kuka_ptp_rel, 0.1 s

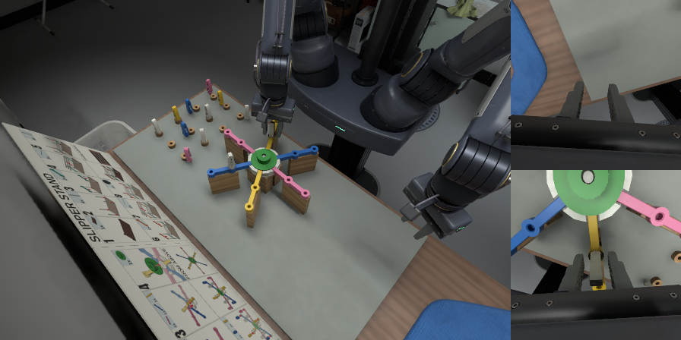R joints -40 35 -17 118 -14 38 8, 361 -62 138, -1 0 -100, 49 -87 0, 32. L joints 15 14 -6 105 -21 56 -34, 395 379 209, 0 0 -100, -40 -92 0, 32. Torso joints 534. Base. Camera 814 332 817, -39 -41 -83, -70 71 -2

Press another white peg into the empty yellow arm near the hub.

R: PTP_REL {A1 -0.39, A2 -1.19, A3 0.02, A4 -0.28, A5 0.03, A6 1.52, A7 0.01}
